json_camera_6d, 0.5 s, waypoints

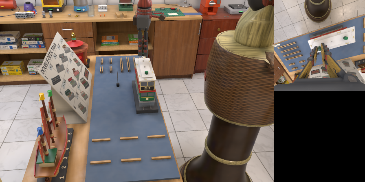R 31 -187 1146, 0 83 56, -16 55 -82, 13. Base. Camera 711, 1 -83 -56
{"arm": {"position": [0.031, -0.187, 1.146], "rotation": [0.988, 0.091, -0.128, -0.157, 0.548, -0.821], "gripper": 0.013}, "base": [0.000, 0.000, 0.000]}

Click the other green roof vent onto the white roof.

{"arm": {"position": [0.031, -0.184, 1.148], "rotation": [0.990, 0.085, -0.115, -0.143, 0.548, -0.824], "gripper": 0.000}, "base": [0.001, 0.000, 0.000]}
